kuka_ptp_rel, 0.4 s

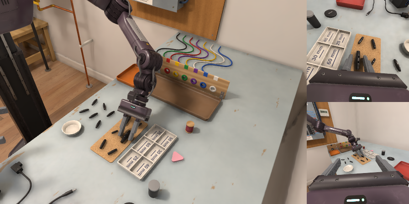R joints -1 78 -48 115 9 38 -134, 395 -146 965, 39 92 -8, 92 -39 1, 110. L joints 39 42 -55 69 -52 10 -156, 556 160 800, 22 -67 -71, -95 -31 0, 32. Torso joints 771. Camera 985 -156 1455, -50 53 -68, 71 71 3

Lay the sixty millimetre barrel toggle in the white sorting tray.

L: PTP_REL {A1 0.00, A2 -0.06, A3 -0.02, A4 -0.03, A5 0.03, A6 -0.02, A7 0.00}
L: GRIP(2.9)
